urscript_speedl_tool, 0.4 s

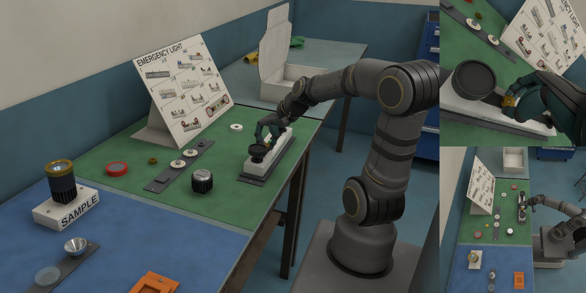R 141 517 985, 0 100 0, -69 0 72, 17, tips 11 25 104, 21 54 105, 5 55 105. Base. Camera 1357, 1 47 88, 100 -1 0

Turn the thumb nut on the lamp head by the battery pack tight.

speedl(in_tool([0.000, 0.000, -0.002, 0.00, 0.00, 0.00]), a=5)
rq_move(184)
set_thumb([-0.021, -0.047, 0.014])
set_index([0.006, 0.024, 0.006])
set_middle([0.002, 0.027, 0.008])
set_base([0.000, 0.000, 0.000])
